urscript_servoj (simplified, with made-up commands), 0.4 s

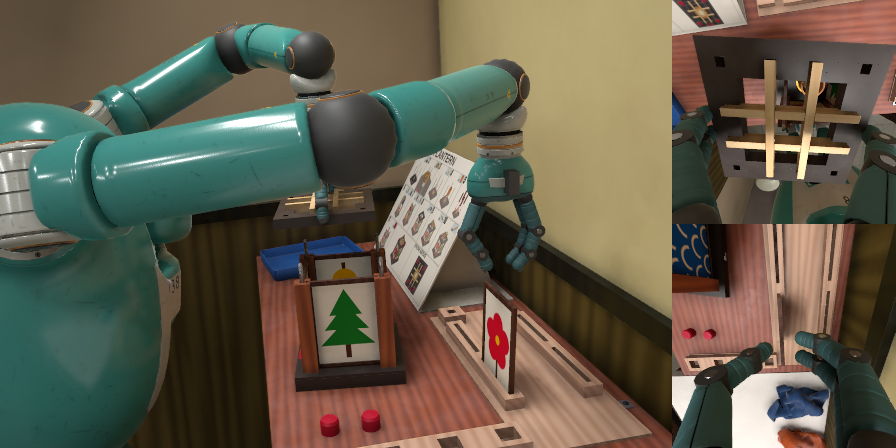R joints 100 44 -74 62 95 -93 45, 597 -168 200, 0 1 -100, 100 -10 0, 24, tips 0 -21 145, 12 20 147, -12 20 147. L joints 118 51 -84 107 -69 85 -26, 403 58 259, 1 3 -100, -27 -96 -3, 126, tips 0 88 137, 12 -80 143, -12 -80 143. Torso joints 470. Base. Camera 193 -922 506, 22 94 -27, 97 -25 -9
right: servoj([1.7448, 0.7727, -1.2884, 1.0817, 1.6652, -1.6190, 0.7779])
right: rq_move(207)
right: set_thumb([0.000, -0.021, 0.145])
right: set_index([0.012, 0.020, 0.147])
right: set_middle([-0.012, 0.020, 0.147])
left: servoj([2.0665, 0.8841, -1.4653, 1.8696, -1.2068, 1.4859, -0.4501])
left: rq_move(0)
left: set_thumb([0.000, 0.088, 0.137])
left: set_index([0.012, -0.080, 0.143])
left: set_middle([-0.012, -0.080, 0.143])
set_torso([0.470])
set_base([0.000, 0.000, 0.0000])

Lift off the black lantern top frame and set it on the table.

right: servoj([1.7457, 0.7732, -1.2882, 1.0823, 1.6651, -1.6197, 0.7785])
right: set_thumb([0.000, -0.021, 0.146])
left: servoj([1.9840, 1.2037, -1.4609, 2.0526, -1.2384, 1.5004, -0.5957])
left: set_thumb([0.000, 0.072, 0.145])
left: set_index([0.012, -0.065, 0.148])
left: set_middle([-0.012, -0.064, 0.149])
set_base([0.000, 0.000, 0.0002])
